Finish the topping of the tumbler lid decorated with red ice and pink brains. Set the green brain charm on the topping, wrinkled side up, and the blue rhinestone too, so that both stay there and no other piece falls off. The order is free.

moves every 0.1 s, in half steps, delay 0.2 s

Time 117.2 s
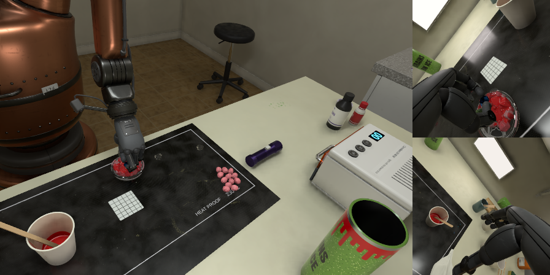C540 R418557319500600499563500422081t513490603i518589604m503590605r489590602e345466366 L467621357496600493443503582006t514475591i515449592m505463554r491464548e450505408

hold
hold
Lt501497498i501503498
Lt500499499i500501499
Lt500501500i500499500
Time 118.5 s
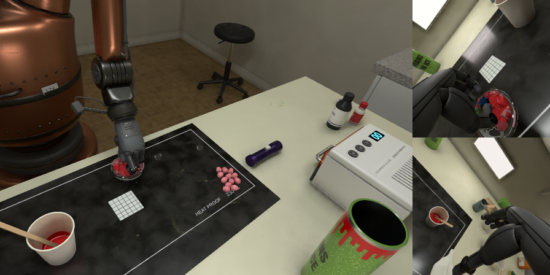C540 R418557319500600499563500422081t513490603i518589604m503590605r489590602e345466366 L467622357496600493443503582012t514479591i515443592m505464561r491466553e450505408

L500494500r500500501
L500486500
L500472500
L498458502
L495440508
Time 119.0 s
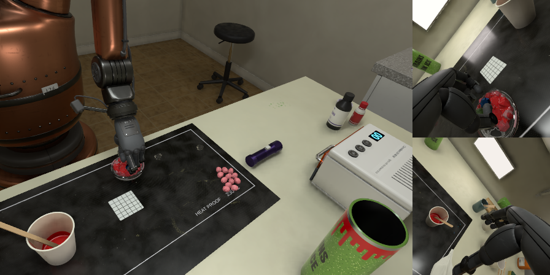C540 R418558319500600499563500422081t513490603i518589604m503590605r489590602e345466366 L467620357496600493443503582012t514478591i515443592m505463562r491466555e450504408

L491426517
L482426530
L473436540
L473454540
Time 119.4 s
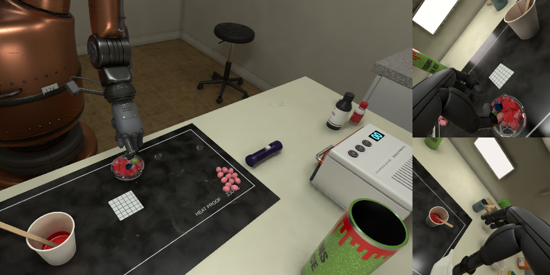C540 R418558319500600499563500422081t513490603i518589604m503590605r489590602e345466366 L466606360496600493443503582012t514478591i515443592m505463562r491466555e446489415

L479474534
L490488521
hold
hold
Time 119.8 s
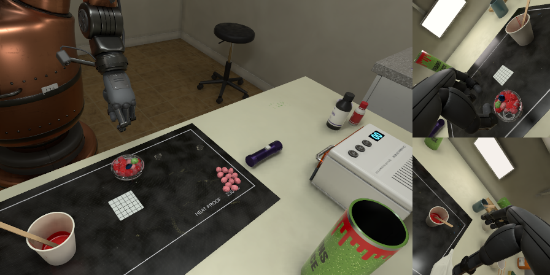C540 R418557319500600499563500422081t513490603i518589604m503590605r489590602e345466366 L461598367496600493443503582012t514478591i515443592m505463562r491466555e444482419

L500500500
hold
hold
hold
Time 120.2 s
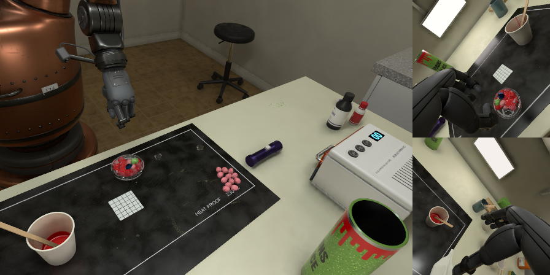C540 R418558319500600499563500422081t513490603i518589604m503590605r489590602e345466366 L461598368496600493443503582012t514478591i515443592m505463562r491466555e444482420

hold
hold
hold
hold
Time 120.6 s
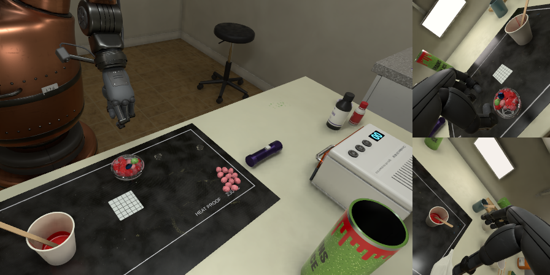C540 R418557319500600499563500422081t513490603i518589604m503590605r489590602e345466366 L461598368496600493443503582012t514478591i515443592m505463562r491466555e444482420

done
